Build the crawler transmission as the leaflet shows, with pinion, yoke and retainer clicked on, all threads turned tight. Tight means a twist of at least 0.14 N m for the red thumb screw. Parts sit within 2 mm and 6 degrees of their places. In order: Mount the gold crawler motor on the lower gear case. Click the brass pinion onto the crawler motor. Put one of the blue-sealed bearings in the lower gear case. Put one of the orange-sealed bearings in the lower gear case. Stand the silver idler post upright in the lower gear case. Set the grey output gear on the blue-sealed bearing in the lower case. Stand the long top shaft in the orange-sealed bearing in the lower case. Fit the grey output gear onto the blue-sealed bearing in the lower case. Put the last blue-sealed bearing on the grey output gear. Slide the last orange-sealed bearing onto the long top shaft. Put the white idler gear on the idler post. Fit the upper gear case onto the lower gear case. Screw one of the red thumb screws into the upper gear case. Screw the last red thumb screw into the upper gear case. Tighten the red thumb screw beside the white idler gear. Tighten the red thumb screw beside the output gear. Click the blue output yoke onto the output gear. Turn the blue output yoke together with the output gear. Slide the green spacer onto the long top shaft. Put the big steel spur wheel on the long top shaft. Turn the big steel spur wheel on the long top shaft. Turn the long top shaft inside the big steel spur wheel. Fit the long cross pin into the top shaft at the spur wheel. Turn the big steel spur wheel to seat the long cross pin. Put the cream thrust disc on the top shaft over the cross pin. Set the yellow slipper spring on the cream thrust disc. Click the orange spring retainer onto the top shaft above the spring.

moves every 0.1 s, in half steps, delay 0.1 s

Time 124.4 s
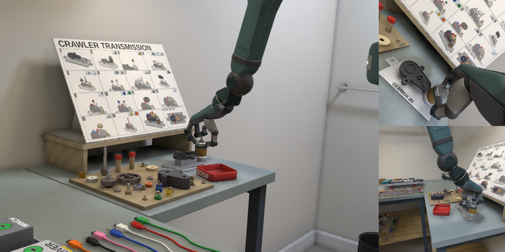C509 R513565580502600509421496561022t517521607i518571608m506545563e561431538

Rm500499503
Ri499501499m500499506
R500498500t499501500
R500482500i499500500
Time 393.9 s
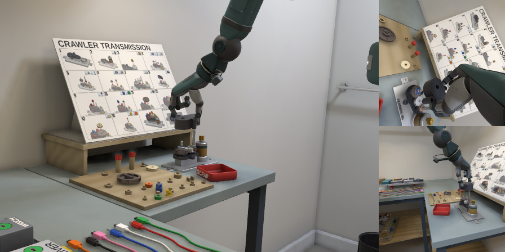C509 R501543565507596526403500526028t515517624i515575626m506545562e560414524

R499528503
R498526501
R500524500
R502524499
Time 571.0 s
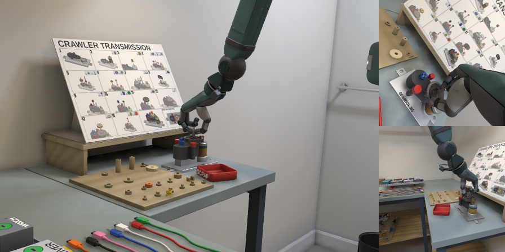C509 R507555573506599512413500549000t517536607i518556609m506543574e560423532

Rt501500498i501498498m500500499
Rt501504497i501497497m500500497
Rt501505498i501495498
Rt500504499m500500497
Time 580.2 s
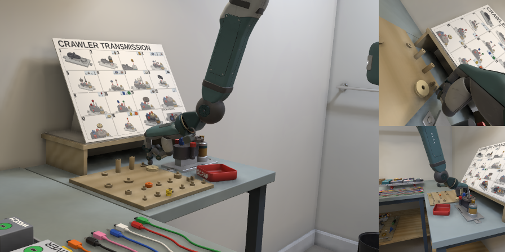C509 R478572556478594524410470532000t521544580i517548625m506544574e545448522

R495500491500498500500
R495500491
R495500491
R497500490500498500500i500499500
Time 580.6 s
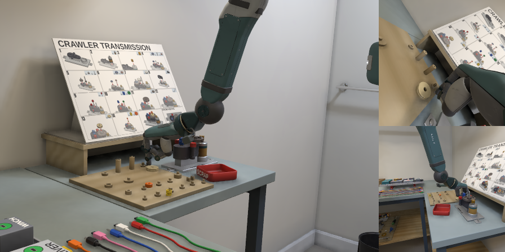C509 R477572554477594524409470530000t521544580i517548625m506544574e544448521

R499500489
R500502491
R500500491500498500500
R500500491
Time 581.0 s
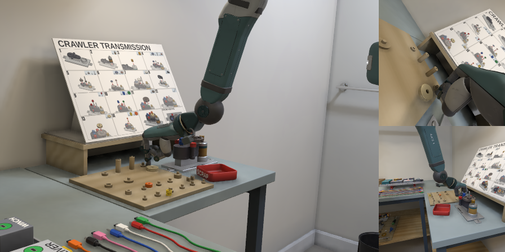C509 R477572552477594524409470530000t521544580i517547624m506544574e544448521

R500500491i500502501
R501498497
R506490503
R512478510500502500500
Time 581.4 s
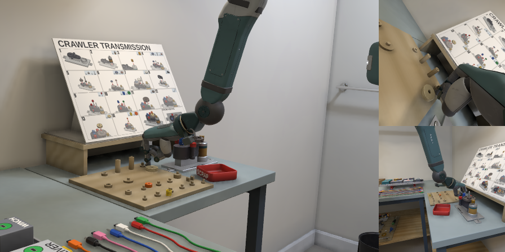C509 R477572551477594524409471529000t521544580i517548625m506544574e544447520

R513470511
R510468510500502500500i500499500
R506478506
hold
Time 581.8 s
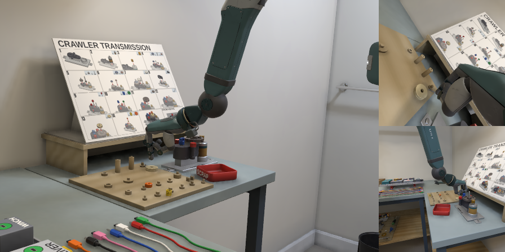C509 R479566553477594525409470530000t521544580i517548625m506544574e546441521

hold
R501500502
hold
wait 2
R502482499
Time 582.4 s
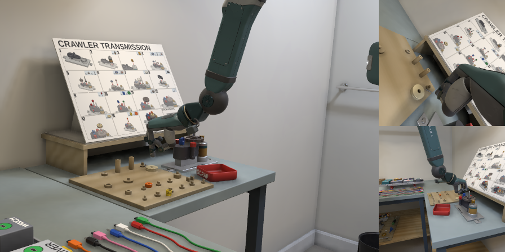C509 R479566553478594525409471530000t521544580i518547624m506544574e546441521

R506464494
R516464487
R524478481
R517492486
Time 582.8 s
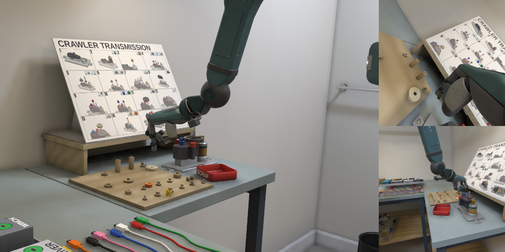C509 R482560551477594524409470530000t521544580i518547624m506544574e547434520

R508498494
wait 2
Ri500502500
Rt500501505i499510503
Rt498492529i498523504
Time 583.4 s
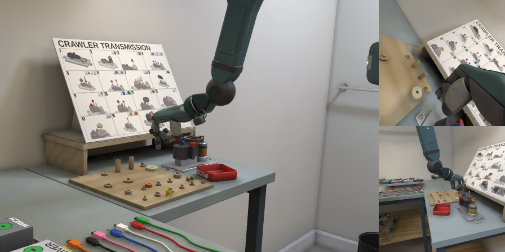C509 R483559550477594524409470530000t521544580i518547624m506544574e547434520

Rt495467543i497543503
Rt495449535i499549497
Rt496454516
Rt498472501
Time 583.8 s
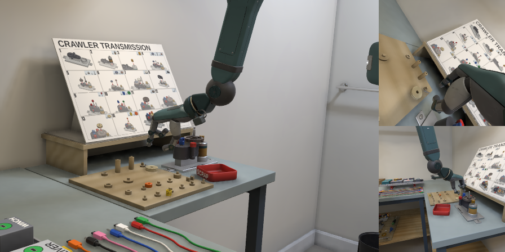C509 R483559550477594524409470530045t516507625i515592628m506544574e547434520

Rt499488498i500510497
hold
hold
R496502502503496494500t500505501i499494501
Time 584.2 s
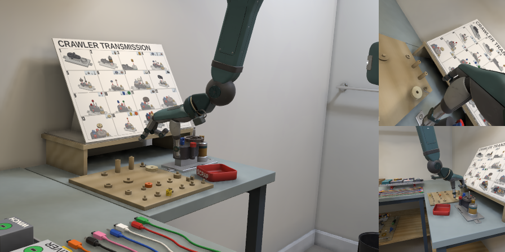C509 R483559550477594524409470530070t515489623i516603625m506544574e547434520

R492506502505492488500t500511501i499487501
R488508504508488485500t500514500i500489500
R487508505509488484500t500512497i500494498
R487506505508486482500t500510492i500493489
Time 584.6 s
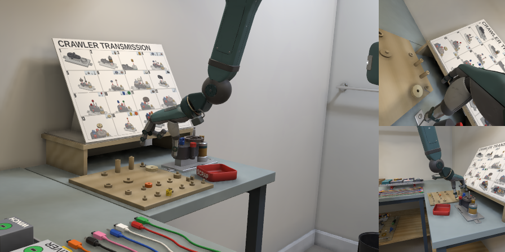C509 R482561551484595527405477523051t515501624i515590626m506544574e547434519

R487506505508486482500t501512484i501489482
R487506505507486483500t501510485i501490484
R488508504507486483500t501511490i502491492
R488506504506486486500t500511496i501490498
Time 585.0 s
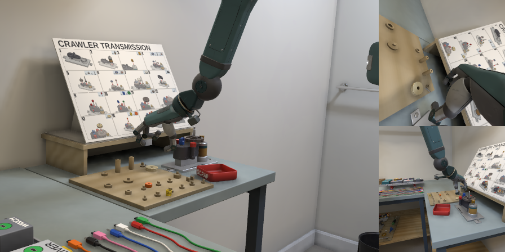C509 R479562552493595531401488513030t516515609i516577608m506544574e546435519

R490506503505488488500t501511499i501488500
R494504501504492491500t501509500i501488500
R496502502t501506500i501495500
R498500501502498499500i501495500
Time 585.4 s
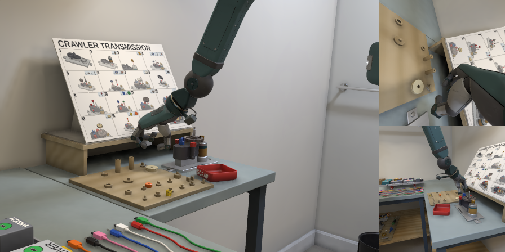C509 R478563553498594534400496505011t517528607i518564608m506544574e546436519

Rt500502500i500499500
R500500500t500500498i501492497m500500499
Rt500500499i500499500m500500501
Rt500503498i500496498m500500499
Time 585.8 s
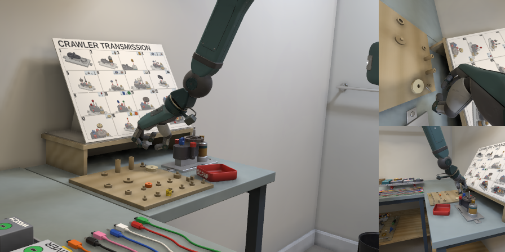C509 R478563553498594534400496504006t518530606i518559607m506544574e546436519

Rt501512495i502491495m500500498
Rt500502500i500499500m500501500
Rt500499502i499504502m500500501
R500502500
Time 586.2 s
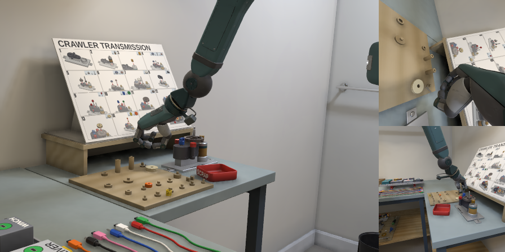C509 R478563553498594534400496504000t518536604i519555605m506544573e546436519

R496512505
R490524507
R487534509
R485538510
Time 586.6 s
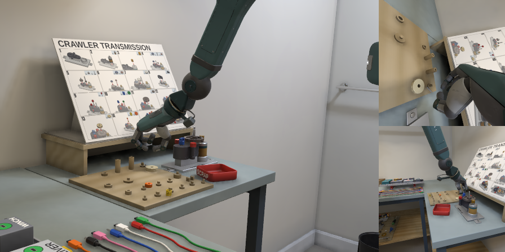C509 R477566554498594535400496505003t518533606i518560607m506544574e545441519

R487538509500502500500
R490534507
R494526506
R496518502
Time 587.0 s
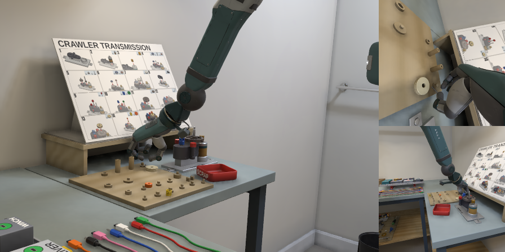C509 R474574556499594534400497505003t518533606i518560607m506544574e544449520

R500510500500500500500
hold
hold
R504500498t500501500i500499500
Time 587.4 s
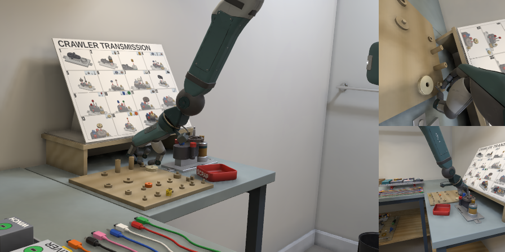C509 R474576556499594534400497505003t518533606i518560607m506544574e544450520

R505500497498502501500t500503499i500497499m500500499
R506500499492510502500t501505498i501495498m500500497
R506500499485518501500t501506497i501495497m500500497
R508502498479524502500i501496498m500500497
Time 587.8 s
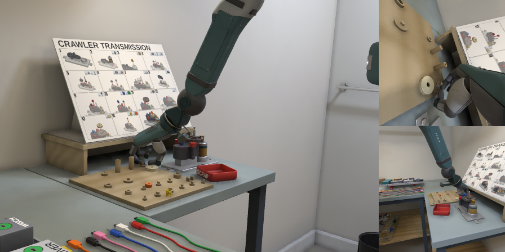C509 R475576555500596529401496512000t518538604i519556606m506544571e544449521

R507502496477528503500t500503499m500500497
R508500498476528506500t500502500i500498500m500500497
R506500499479528507500t500502500m500500497
R506502499479528507500t500502500i500498500m500500497
